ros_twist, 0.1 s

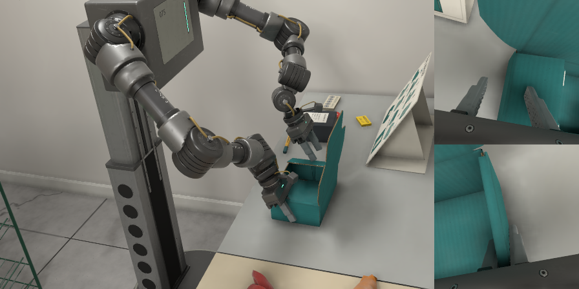R 502 -136 23, 45 -1 -90, -2 -100 0, 9. L 518 98 112, 47 -2 -88, -3 -100 1, 57. Base. Camera 890 -1364 1031, -39 78 -49, 92 38 -12

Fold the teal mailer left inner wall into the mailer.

right_twist: {linear: {x: 0.000, y: 0.000, z: 0.000}, angular: {x: 0.00, y: 0.00, z: 0.00}}
right_gripper: {position: 0.008}
left_twist: {linear: {x: 0.000, y: -0.050, z: -0.036}, angular: {x: 0.02, y: -0.01, z: -0.02}}
left_gripper: {position: 0.076}
cmd_vel: {linear: {x: 0.000, y: 0.000}, angular: {z: 0.00}}
